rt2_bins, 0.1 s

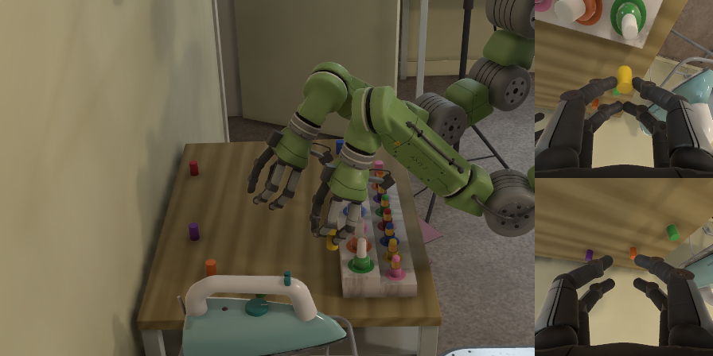R 627 89 148, 52 17 -83, -31 95 0, 27, tips 19 -21 146, 18 22 146, -18 21 146, -18 -21 146. L 507 205 139, 35 9 -93, -24 97 1, 16, tips 18 16 147, 18 -16 147, -18 -8 144, -18 6 143. Base. Camera 530 1343 946, 6 -85 -52, -100 -4 -5

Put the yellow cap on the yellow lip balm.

0 143 128 126 128 125 125 200 128 128 128 128 128 128 128 128 128 128 128 128 115 120 134 129 128 137 254 128 127 127 128 129 127 128 129 127 128 127 127 128 128 128
